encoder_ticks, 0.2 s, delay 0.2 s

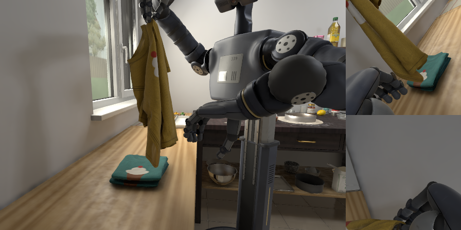R joints 135 11 -90 96 84 -98 78, 479 15 1391, 20 -20 -96, 98 0 20, 0, tips 15 40 125, 21 53 126, 2 48 126, -13 47 122, -28 49 109. L joints 23 65 -22 103 119 -68 -66, 453 261 1063, 7 -35 -93, -16 92 -36, 54, tips 15 -12 124, 21 -81 126, 4 -81 126, -13 -82 121, -28 -83 109. Torso joints 800. Base. Camera 746 586 1206, -51 -84 -17, -86 52 0
3579,2173,1020,3145,3009,929,2938,0,15,40,125,21,53,126,2,48,126,-13,47,122,-28,49,109,2305,2792,1800,3223,3406,1272,1295,54,15,-12,124,21,-81,126,4,-81,126,-13,-82,121,-28,-83,109,800,0,0,2048

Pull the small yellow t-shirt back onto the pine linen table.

3575,2163,1017,3127,3004,933,2931,0,21,79,103,19,29,115,6,36,119,-12,47,122,-28,50,109,2152,2852,1880,3313,3428,1463,1305,54,15,-12,124,21,-81,126,4,-81,125,-12,-82,121,-28,-83,109,800,0,0,2048
